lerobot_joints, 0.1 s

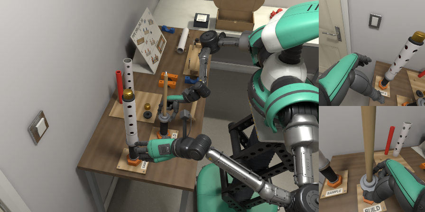R joints 71 35 -95 120 18 -85 141, 466 -14 176, 35 44 -83, 78 -62 0, 34, tips 16 14 124, 16 80 126, 6 45 63, -10 43 56, -22 42 51. L joints 4 77 5 119 77 -47 65, 498 276 343, 23 -68 -70, -94 -34 1, 96, tips 15 12 123, 21 -106 124, 4 -106 125, -13 -107 122, -28 -104 102. Torso joints 344. Base. Camera 444 871 1114, 4 -71 -70, -100 -7 1
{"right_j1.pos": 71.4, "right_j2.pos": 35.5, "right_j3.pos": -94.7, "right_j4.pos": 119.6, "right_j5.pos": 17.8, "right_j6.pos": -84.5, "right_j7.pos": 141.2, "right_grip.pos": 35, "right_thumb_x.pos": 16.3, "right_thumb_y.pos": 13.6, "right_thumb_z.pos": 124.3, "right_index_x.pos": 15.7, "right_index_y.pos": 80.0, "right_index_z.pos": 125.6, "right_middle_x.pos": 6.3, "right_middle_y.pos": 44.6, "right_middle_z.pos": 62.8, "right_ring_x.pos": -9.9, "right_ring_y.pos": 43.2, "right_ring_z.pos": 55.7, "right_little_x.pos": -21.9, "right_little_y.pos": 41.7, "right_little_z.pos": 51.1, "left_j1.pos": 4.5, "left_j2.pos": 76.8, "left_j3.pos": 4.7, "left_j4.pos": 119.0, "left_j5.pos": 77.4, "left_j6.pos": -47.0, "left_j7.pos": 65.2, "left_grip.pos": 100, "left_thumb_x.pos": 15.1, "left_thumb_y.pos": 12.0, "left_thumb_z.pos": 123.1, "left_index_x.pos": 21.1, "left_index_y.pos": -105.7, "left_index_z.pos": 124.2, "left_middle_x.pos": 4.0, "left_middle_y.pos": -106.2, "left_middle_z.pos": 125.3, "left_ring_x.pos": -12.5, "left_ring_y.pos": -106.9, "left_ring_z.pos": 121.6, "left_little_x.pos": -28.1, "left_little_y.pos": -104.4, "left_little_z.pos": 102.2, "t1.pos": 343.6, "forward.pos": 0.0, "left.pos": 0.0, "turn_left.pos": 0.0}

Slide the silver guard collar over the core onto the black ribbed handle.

{"right_j1.pos": 71.3, "right_j2.pos": 35.3, "right_j3.pos": -94.7, "right_j4.pos": 119.3, "right_j5.pos": 18.1, "right_j6.pos": -84.4, "right_j7.pos": 141.2, "right_grip.pos": 21, "right_thumb_x.pos": 16.3, "right_thumb_y.pos": 15.6, "right_thumb_z.pos": 124.3, "right_index_x.pos": 15.7, "right_index_y.pos": 77.5, "right_index_z.pos": 125.6, "right_middle_x.pos": 6.3, "right_middle_y.pos": 44.7, "right_middle_z.pos": 62.9, "right_ring_x.pos": -10.1, "right_ring_y.pos": 43.0, "right_ring_z.pos": 55.6, "right_little_x.pos": -21.3, "right_little_y.pos": 41.3, "right_little_z.pos": 51.1, "left_j1.pos": 4.7, "left_j2.pos": 76.9, "left_j3.pos": 4.4, "left_j4.pos": 118.9, "left_j5.pos": 77.5, "left_j6.pos": -47.0, "left_j7.pos": 65.1, "left_grip.pos": 100, "left_thumb_x.pos": 15.1, "left_thumb_y.pos": 12.0, "left_thumb_z.pos": 123.1, "left_index_x.pos": 21.1, "left_index_y.pos": -105.7, "left_index_z.pos": 124.2, "left_middle_x.pos": 4.0, "left_middle_y.pos": -106.2, "left_middle_z.pos": 125.3, "left_ring_x.pos": -12.5, "left_ring_y.pos": -106.9, "left_ring_z.pos": 121.6, "left_little_x.pos": -28.1, "left_little_y.pos": -104.4, "left_little_z.pos": 102.2, "t1.pos": 343.4, "forward.pos": 0.0, "left.pos": 0.0, "turn_left.pos": 0.0}
